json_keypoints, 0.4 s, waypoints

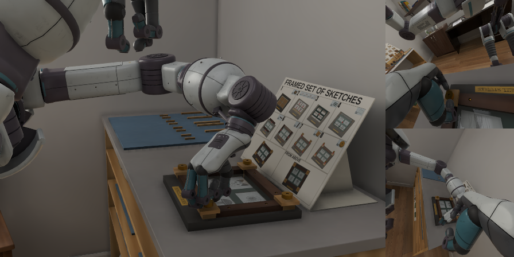R 343 -444 384, 0 0 -100, 71 71 0, 16, tips 24 32 133, 26 84 135, 8 55 93. L 527 -345 47, 0 1 -100, 91 41 0, 17, tips 24 -32 133, 25 -84 135, 9 -54 93. Base. Camera 167 -1109 427, 38 89 -24, 92 -39 0
{"right": {"points": [342.9, -444.2, 503.7, 330.1, -456.6, 383.6, 355.6, -431.0, 383.7], "thumb": [24.1, 32.4, 132.8], "index": [25.6, 83.5, 134.7], "middle": [8.5, 54.6, 92.8]}, "left": {"points": [527.2, -346.3, 166.7, 543.6, -337.2, 46.8, 510.2, -352.2, 46.7], "thumb": [23.7, -32.2, 133.1], "index": [25.4, -83.8, 135.3], "middle": [8.9, -54.4, 92.5]}, "base": [0.0, 0.0, 0.000]}

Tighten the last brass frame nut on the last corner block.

{"right": {"points": [342.3, -444.4, 503.7, 329.3, -457.0, 383.7, 355.1, -431.3, 383.7], "thumb": [24.1, 32.2, 132.8]}, "left": {"points": [529.9, -340.6, 168.2, 536.6, -325.2, 47.9, 522.8, -359.3, 48.4], "thumb": [23.8, -32.1, 133.1], "index": [25.1, -83.8, 135.2], "middle": [9.0, -54.4, 92.6]}, "base": [-0.1, -0.2, 0.000]}
